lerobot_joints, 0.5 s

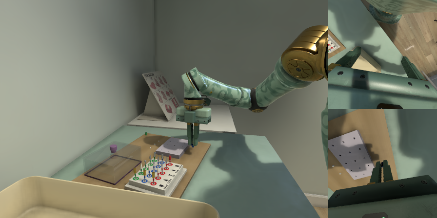R joints -29 47 50 128 120 -138 18, 260 -487 59, 2 6 -100, -61 79 4, 7. L joints 134 13 -81 119 -88 107 -106, 285 1 319, 0 0 -100, 0 100 0, 110. Torso joints 250. Base. Camera 611 65 335, -39 -89 -24, -92 40 0
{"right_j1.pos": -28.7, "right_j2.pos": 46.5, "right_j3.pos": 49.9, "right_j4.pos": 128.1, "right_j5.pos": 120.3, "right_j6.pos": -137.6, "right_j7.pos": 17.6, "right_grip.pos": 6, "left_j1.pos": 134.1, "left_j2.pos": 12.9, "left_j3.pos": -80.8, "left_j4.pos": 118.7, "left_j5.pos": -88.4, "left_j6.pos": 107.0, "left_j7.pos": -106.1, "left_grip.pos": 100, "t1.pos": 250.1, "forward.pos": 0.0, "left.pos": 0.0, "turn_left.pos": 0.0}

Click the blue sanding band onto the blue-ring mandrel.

{"right_j1.pos": -19.7, "right_j2.pos": 30.2, "right_j3.pos": 59.3, "right_j4.pos": 124.6, "right_j5.pos": 125.9, "right_j6.pos": -136.6, "right_j7.pos": -1.2, "right_grip.pos": 0, "left_j1.pos": 134.2, "left_j2.pos": 12.9, "left_j3.pos": -80.7, "left_j4.pos": 118.7, "left_j5.pos": -88.3, "left_j6.pos": 107.1, "left_j7.pos": -106.1, "left_grip.pos": 100, "t1.pos": 249.4, "forward.pos": 0.1, "left.pos": 0.1, "turn_left.pos": 0.0}
